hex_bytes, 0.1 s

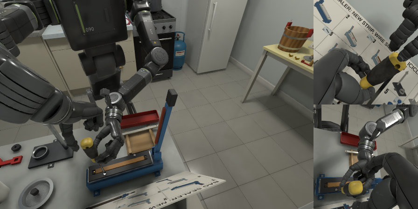R -198 345 255, -4 99 -14, 25 15 96, 60, tips 15 9 124, 24 84 126, 6 84 126, -10 40 62, -21 39 56. L -197 450 256, -56 20 -80, -82 0 57, 21, tips 15 -29 124, 24 -64 125, 6 -66 125, -10 -43 56, -22 -42 51. Base. Camera 659, -1 68 74, 100 1 0

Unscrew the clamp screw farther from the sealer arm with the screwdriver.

7F18257BC7D7855A783E38008008008008008008008008008008008008008008008657FE7E9800800800F0D800800800800800800800800800800800800800800800800800800
